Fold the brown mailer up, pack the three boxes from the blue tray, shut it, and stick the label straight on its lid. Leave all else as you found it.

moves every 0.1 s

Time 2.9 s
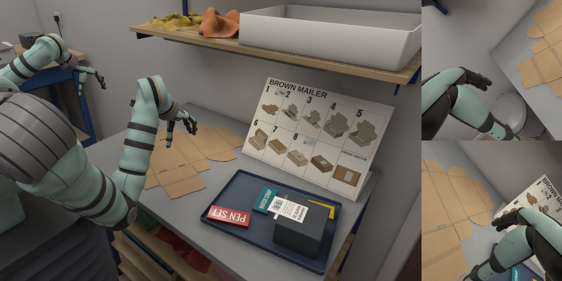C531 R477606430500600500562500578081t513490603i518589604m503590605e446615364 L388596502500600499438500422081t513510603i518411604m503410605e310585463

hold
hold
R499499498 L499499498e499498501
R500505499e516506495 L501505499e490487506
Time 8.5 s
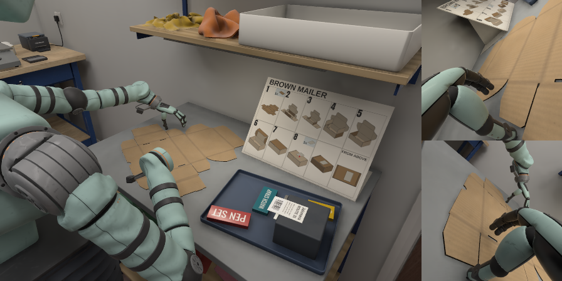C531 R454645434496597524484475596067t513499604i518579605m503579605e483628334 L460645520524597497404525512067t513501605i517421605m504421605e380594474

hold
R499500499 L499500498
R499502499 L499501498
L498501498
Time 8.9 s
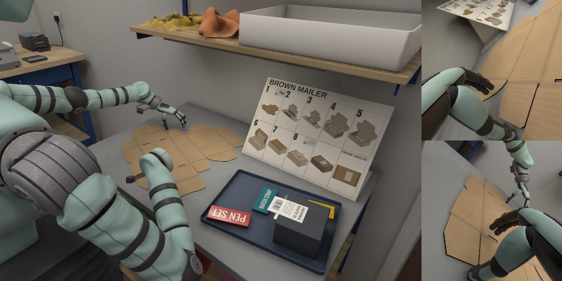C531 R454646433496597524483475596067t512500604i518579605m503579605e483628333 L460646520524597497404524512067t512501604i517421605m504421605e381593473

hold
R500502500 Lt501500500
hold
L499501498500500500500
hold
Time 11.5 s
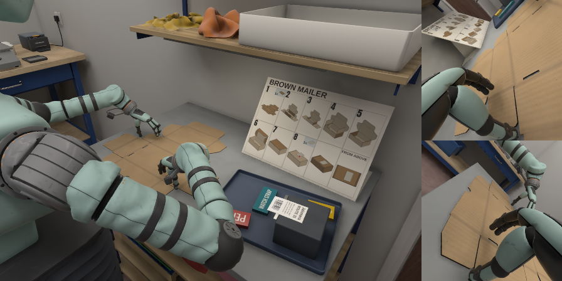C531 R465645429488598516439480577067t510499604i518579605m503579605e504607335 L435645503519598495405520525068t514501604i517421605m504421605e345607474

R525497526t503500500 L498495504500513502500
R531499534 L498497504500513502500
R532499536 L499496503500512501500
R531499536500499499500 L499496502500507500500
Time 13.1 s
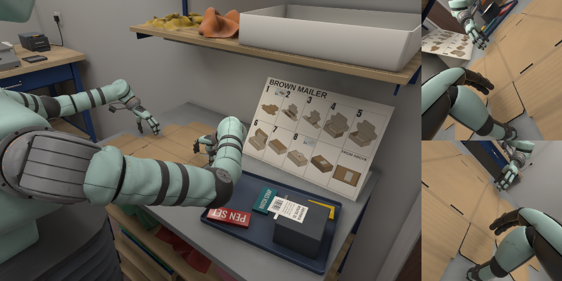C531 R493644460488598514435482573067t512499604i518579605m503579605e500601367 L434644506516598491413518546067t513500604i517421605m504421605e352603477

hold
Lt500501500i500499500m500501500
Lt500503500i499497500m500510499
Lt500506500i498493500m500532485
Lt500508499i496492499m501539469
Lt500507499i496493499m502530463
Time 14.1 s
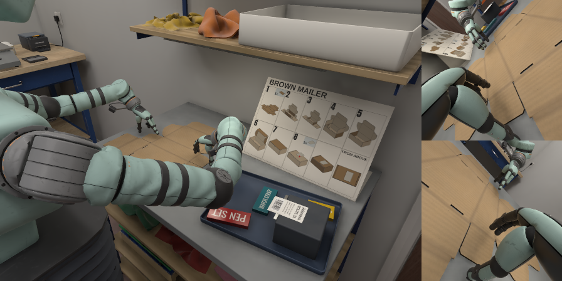C531 R493644460488598514435482573067t512499604i518579605m503579605e500601367 L434644506516598491413518546060t513510603i513412604m505464566e352603477

Ri500501500m500499500
Rt500498500i499503500m500490499
Rt500494500i497507500m500468485
Rt500492499i496508499m501461469
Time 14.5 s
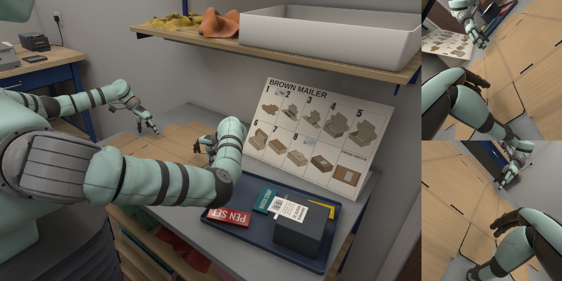C531 R493644460488598514435482573065t512497604i517583605m503567603e500601367 L434644506516598491413518546060t513510603i513412604m505463562e352603477

Rt500492499i496506499m502470463
Ri498503499m502486474
hold
Rm500498494
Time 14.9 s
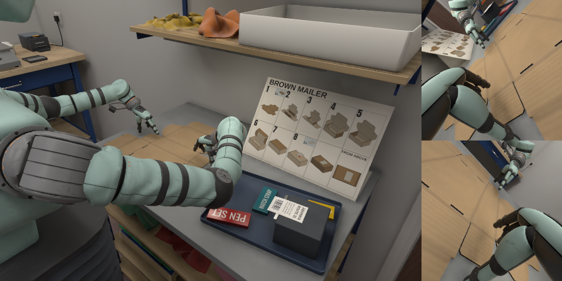C531 R493644460488598514435482573061t512489603i513589604m505537567e500601367 L434644506516598491413518546060t513510603i513412604m505463562e352603477

Rm500500495
R500499499t501509500i500495501 L499499499t500495501i500506501
R500501499t501513497i500490499 L499501499t500491500i500511496
R499502499t500516490i499489496 L499502498t500488495i500512492
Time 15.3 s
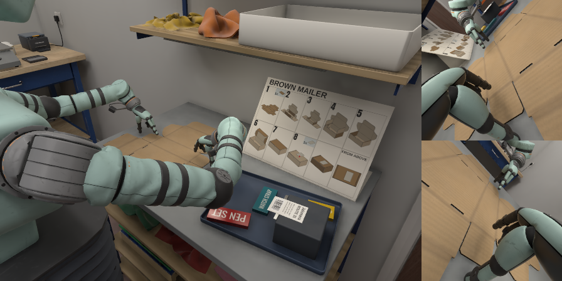C531 R493645460488598514435482573051t513496603i513584605m505537562e500601367 L434645506516598491413518547053t513506604i513418606m505463562e352603477

R499502499t500513487i500488488 L499502498t500487489i500509489
R499502499t500508493i500491493 L500502498t500488487i500507488
R500502499t500507500i501491498m500500499 L500502499t500493498i500504499
R500503498t500501498i500500497m500499500 L499502499t500500498i500500498
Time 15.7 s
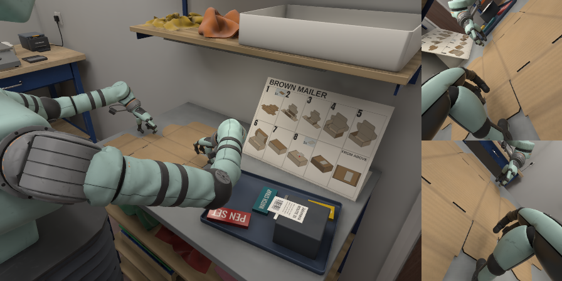C531 R493646460488598514435482574031t513510594i513570596m505537562e500602367 L434646506516598491413518547032t513491594i513430594m505463562e353604476

R499505498t500502498i500499499 L499504499t500499498i500500499
R499505499t500507497i500493497m500500498 L499505499t500493498i501508497m500500499
R499505499t500499498i500499496m500501500 L500505499t499501498i500501498m500501500
R499504499t500502500i500497499 L500504499t500499499i500500499
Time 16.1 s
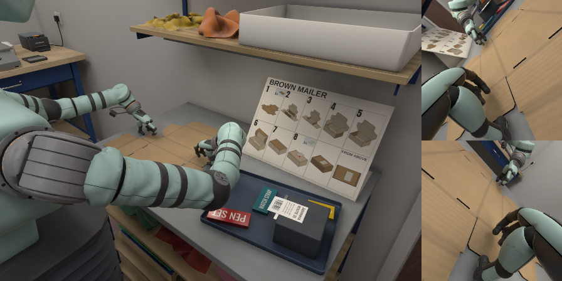C531 R493649460488598514435482573024t513514592i513565594m505537561e499603368 L434649506516598491413518546027t513488593i513434593m505463562e353605475

Rt500496499i500504498m500500502 Lt500502498i500497499m500500501
L499499498t500501498
hold
hold
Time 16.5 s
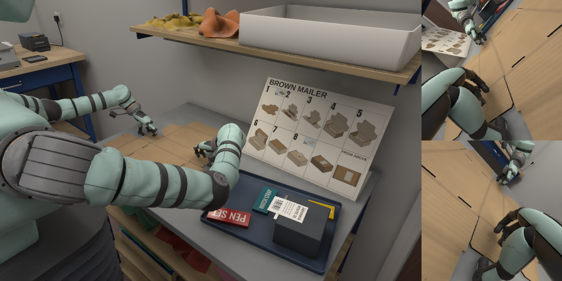C531 R492650460488598514435482573030t513510591i513569592m505537563e498603368 L434650506516598491413518546030t513490591i513431592m505463563e353605475

Rt500499500
hold
L500497499
R500497498
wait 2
R499499499
hold
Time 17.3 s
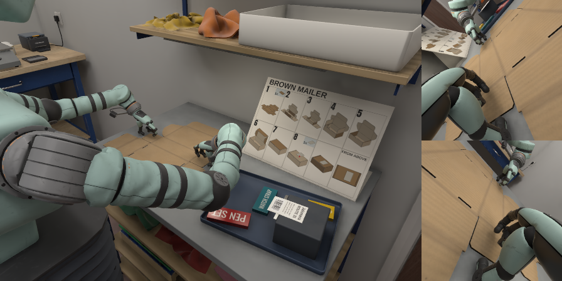C531 R493650459488598514435482573030t513510591i513569592m505537563e499603368 L434650506516598491413518546030t513490591i513431592m505463563e353605475

R499500499 L499500499
R499501499 L499501499
hold
R500500499
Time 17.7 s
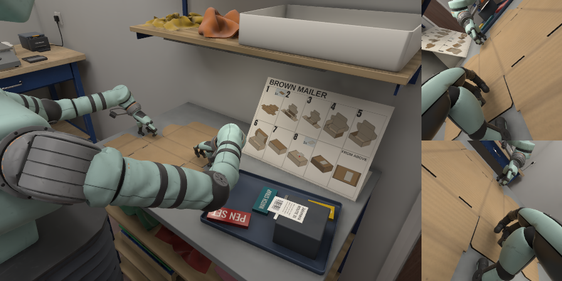C531 R492650459488598514435482573030t513510591i513569592m505537563e498603368 L434650506516598491413518546030t513490591i513431592m505463563e354605475

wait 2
R500499499 L500498499
R499498500
R498498501 L502497498
R496498502 L503497496
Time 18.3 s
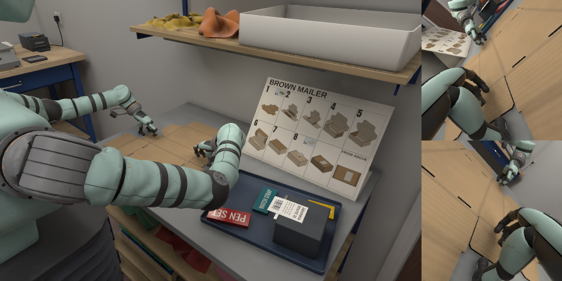C531 R492650460488598513435482573030t513510591i513569592m505537563e498603368 L434650506516598491413518546030t513490591i513431592m505463563e354605475

R495498502 L503498495
R495498502 L503499495
R495498502 L504498496
R495498502 L504497496
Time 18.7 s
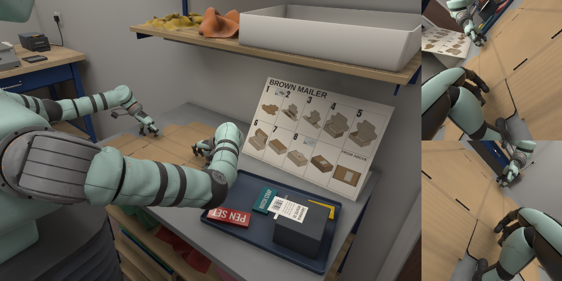C531 R491650461488598513435482574032t513508591i513569592m505537563e498603369 L436650504515598492413518547031t513491591i513431592m505463563e354606475

R495496502 L504495496500500500500
R496493502500499500500t500502499 L503493496500500501500
R496491502498500498500t501504499 L503491496502500502500t501497499
R495490502496500496500 L504490496503500504500t501496499
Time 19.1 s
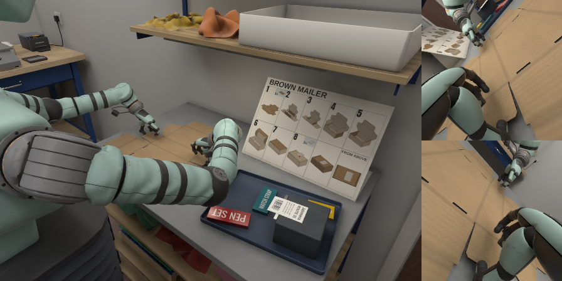C531 R490648462490599512434484574034t512507592i513569592m505537563e498602370 L436648504513599493413515547033t512493592i513431592m505463563e354605476

R493489503495500495500t501505498 L505489495503500506500
R493489504494500495500t501506498 L506489494504500508500t501495498
R492489505493500495500t501506497 L507490493504500508500t501494498
R491491505493500494500t501507497 L508491493504500508500t501493497
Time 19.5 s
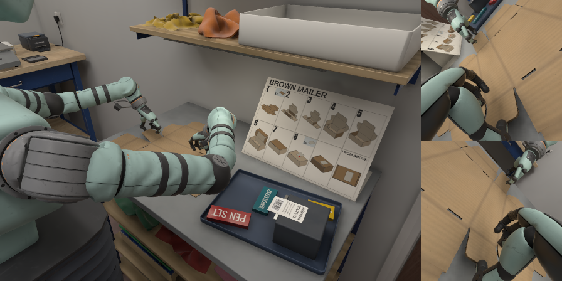C531 R489643463500600501433499574033t512508592i513569592m505537563e499596374 L438643503500600500412500548033t512493592i513431592m505463563e356600478

R489492506493501494500 L508492492504500508500
R488493508492501494500 L510493491504499509500t501493497
R488495509492500494500t502506497 L511495491504499509500
R488498509493500494500 L512497491504500508500
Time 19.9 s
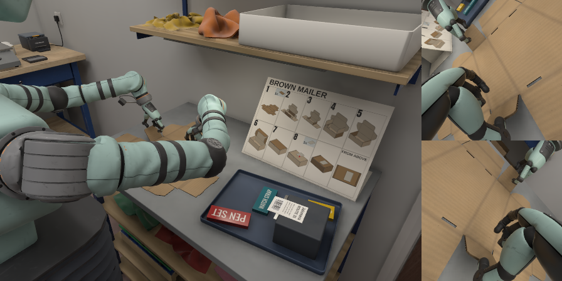C531 R486639465510599489434515574029t512511590i513569592m505537563e497590381 L441639500486599508413485547029t512489590i513431592m505463563e362595480

R488500508494500495500 L511500491503500507500
R490503507496500497500t502503498 L509502493502500504500
R493506507502501502500 L508506496498499498500t501498499
R495509507507503507500t502500500i500498499 L508509497494497491500t501499500
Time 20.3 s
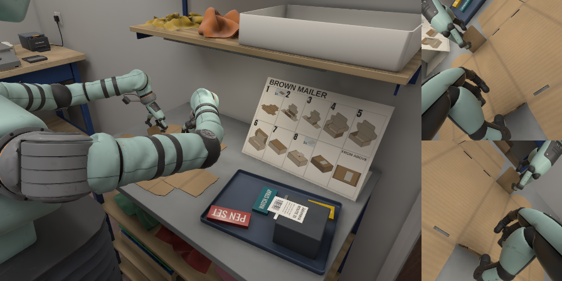C531 R482637468513598487435519574026t513514589i513569592m505537563e495587386 L444637498483598510413480546027t513487590i513431592m505463563e366593479

R496512507510506510500t501500501m500500499 L509512497493494488500t500498500i500503499m500500499
R497515507511509510500t500503501i500494499m500500498 L509514498493491488500t500497500i500506499m500500497
R499517507509510508500t501506500i501491498m500500497 L508516499494491489500t500494500i501509498
R500518506507509506500i501493499m500500497 L507516501496493492500m500500497
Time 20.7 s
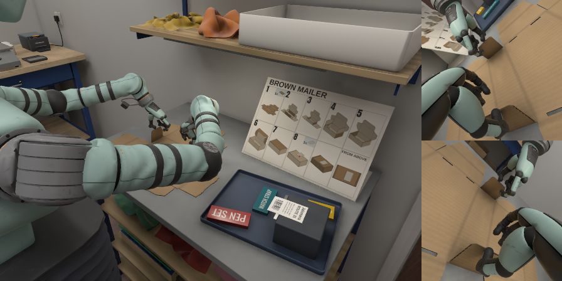C531 R479637470501600500443500582014t514523587i514564591m505537561e496593382 L448637495499600501407499536017t514479588i514436591m505463560e362598478

R501516506506508505500t501490503i500501501m500500501 L504515503497495495500t500509503i500498501m500500502
R498503506507508505500t500493503i500500502 L503504501497496495500t500511503
R495502500507510504500t500498501i500499500 L498497497499497496500t500510502m500500502
R493504499506513503500t500504500i501495499m500500501 L497498497500498497500t500502500i500499500m500500503
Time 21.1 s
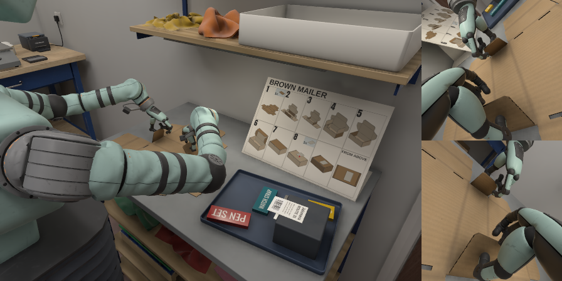C531 R478642474495599511457488590019t514517591i514561591m505537561e496598377 L450641496506600498405506530027t514489591i514435591m505463561e359602477

R494507501504514502500t500506498i500495498m500500498 L499500498499497498500t500498499m500500503
R495510502502513501500i500496499 L501501498499495497500t500498499i500503500m500500502
R495510502501512500500t500503500i500498500m500500497 L503503497499492495500t500497500i500502500
R496510501500511500500t501503500i500498500 L504505496499488495500t500494499i500505499m500500498
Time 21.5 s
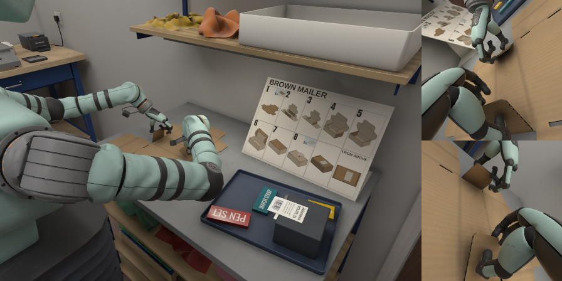C531 R476647475496599514476486596013t513522589i514558590m505537559e495602374 L451642495511599498403512520025t512488590i514437591m505463564e357604476

R497510501500509500500i500497499 L505508494499487496500t501489498i501509497m500500497
R497511501500506500500t502503500i501495499m500500499 L505513494500487498500m500500497
R498509501t502503501 L504517496500487500500t503492499i500502500
Rt503501502i501495498 L503516498499488499500t503496500i500499501m500500497
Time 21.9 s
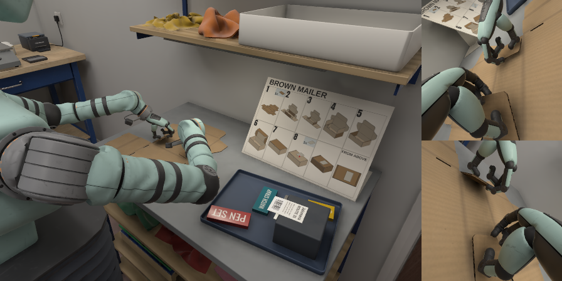C531 R475650475497599513482486598012t512524587i515559593m505537558e493604375 L452646494513599500401513504015t512480589i515443590m505462561e355608473

Rm500500501 L502512497499491499500t502498501i500501501m500500497
L501512498500493499500i500504499
L500508500t502496500i500507498m500501499
R500500499 L500502501500500500500t503499502i500505498m500502499
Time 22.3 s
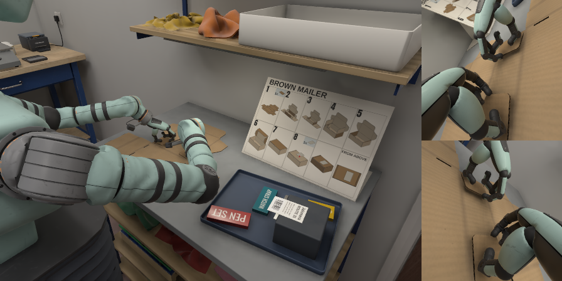C531 R475650475497599513482486598011t512524587i515559593m505537558e493604375 L453649492513599501401513494015t511478588i515440592m505462558e355611471

R501489499501494500500 L499491502500506500500t503500502
R503478498501487500500t502500502i500495497 L497479503500512499500m500501500
R508477494501484500500t501498502i500498499m500500501 L491477507500515499500t501501501i500502499m500500501
R513479488501485500500t500497501i499502500m500500503 L486480509500515500500t500503501i499498501m500500503
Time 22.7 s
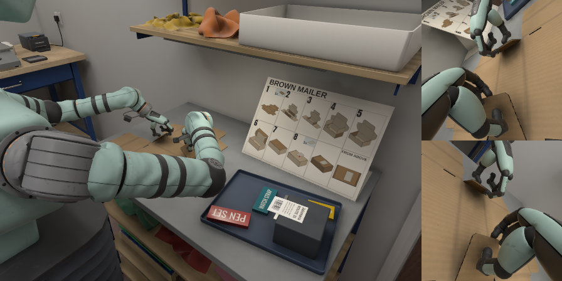C531 R477644475495599513467486594009t514524589i515555590m505537559e496600375 L452644494513599498401513510012t514478590i515444591m505463558e355607474

R519477478501488500500t500492501i499507501m500500504 L484481510500514500500t500506501i499493501m500500504
R522475469501490501500t500497500i499504501 L483484509500513501500t500503501i499496501
R515480459501491501500t499494501i499506501e520491467 L483485509501512502500t499506500i499493500m500500502
R504487452500492501500t499497500i499503500 L483486506501511503500t500502500i500498500
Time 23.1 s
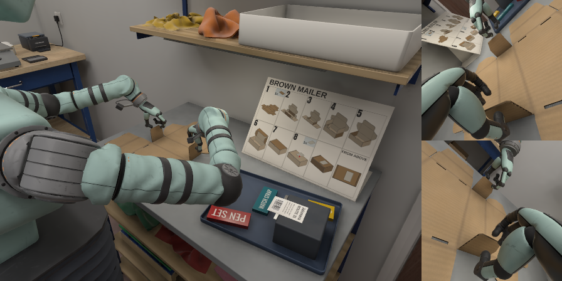C531 R485634459493599514452484586019t514518591i514561592m505537562e505596364 L444636500511599497406512531021t513484591i513437592m505463562e353601478

R494494450500492501500t499495500i499505500 L481490488500507503500t499504500i499496500
R486499451500491501500t500498500i500502500 L480494469500504502500i500498500
R477504455500491501500t500496500i500503500 L479496461501505502500
R471509459500492501500i500503500 L480497459501507503500t500502500i500499500
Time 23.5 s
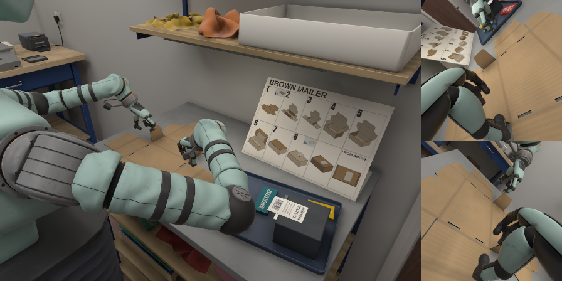C531 R479635441491599514444483581024t513514591i513564591m505537563e509596346 L436634489508600498408508538025t513486591i513435592m505464562e344600478

R469511461500492501500t499497500 L484501458501508503500i500499500
R469514462500492501500t499498500i499503500 L488504457501508503500
R472521466500493501500t499498500 L490506456500508503500
R477526473t500498500 L491508456500507503500
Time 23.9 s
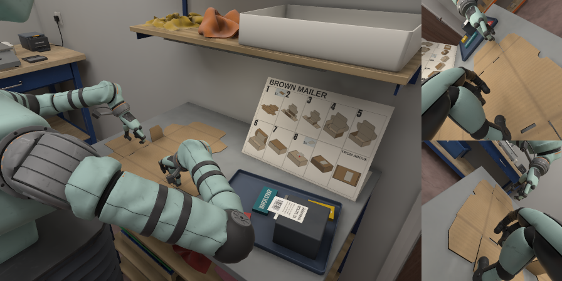C531 R465644424489598514435482574029t513511591i513568591m505537563e508600334 L429636468503600499414503550026t513488591i513434592m505464562e338602477

R487518484500498501500i500501500 L492509456500507503500
R495505495 L493510458500506503500t500501500i500499500
L494518466500503502500
L495524476
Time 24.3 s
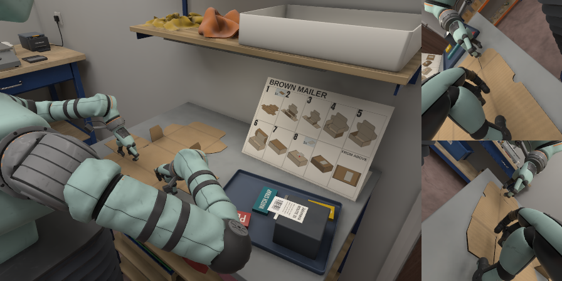C531 R463647422488598514435482573030t513510591i513569591m505537563e506603331 L427642453500600500417500556027t513488591i513433592m505464562e337606474

R499498499 L497516486
hold
hold
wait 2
L499499500
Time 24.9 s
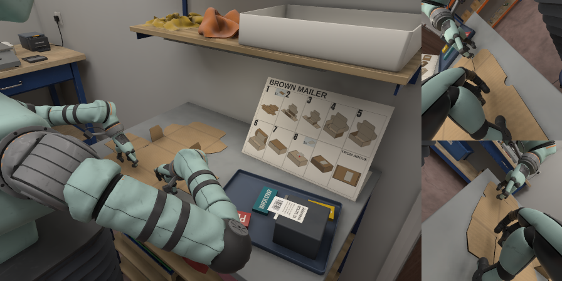C531 R463647422488598514434482573030t513510591i513569591m505537563e506602331 L426646450500600500417500556028t513488591i513433592m505464562e337609472

R499499500 L499500500
hold
hold
hold
L500506502
